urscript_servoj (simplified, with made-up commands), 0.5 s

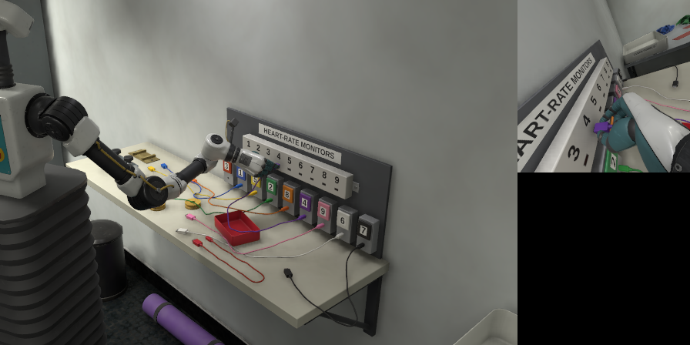R joints 22 28 72 -37 -68 148, 533 -604 1063, 77 -46 -44, -53 -85 -3, 3, tips 11 35 123, 15 61 126, 7 45 63, -10 43 56, -22 42 51. Torso joints 444. Base. Camera -1151 -1219 1829, 85 34 -41, 37 -93 1
servoj([0.3863, 0.4924, 1.2636, -0.6434, -1.1848, 2.5771])
rq_move(246)
set_thumb([0.011, 0.035, 0.123])
set_index([0.015, 0.061, 0.126])
set_middle([0.007, 0.045, 0.063])
set_ring([-0.010, 0.043, 0.056])
set_little([-0.022, 0.042, 0.051])
set_torso([0.444])
set_base([0.000, 0.000, 0.0000])

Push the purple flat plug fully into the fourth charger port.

servoj([0.4092, 0.4919, 1.2071, -0.6593, -1.1470, 2.5966])
rq_move(255)
set_thumb([0.019, 0.065, 0.110])
set_index([0.022, 0.027, 0.109])
set_ring([-0.010, 0.042, 0.056])
set_little([-0.022, 0.042, 0.050])
set_base([0.000, 0.000, 0.0002])
